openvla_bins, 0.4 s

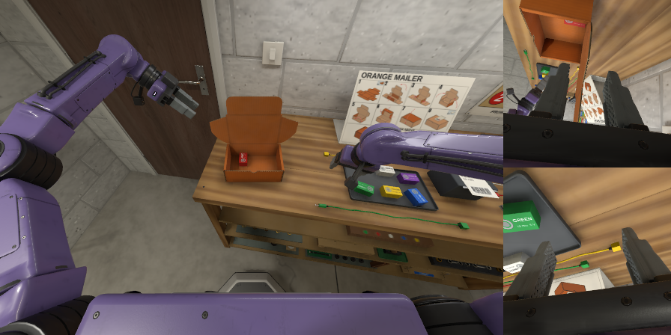R 323 2 576, 15 26 95, -93 -30 23, 76. L -200 -195 563, 67 46 59, 0 -79 62, 40. Base. Head 0 52. Camera 558, 0 -61 -79

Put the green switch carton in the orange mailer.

148 142 123 128 131 132 206 128 128 128 128 128 128 109 128 128 128 128 128
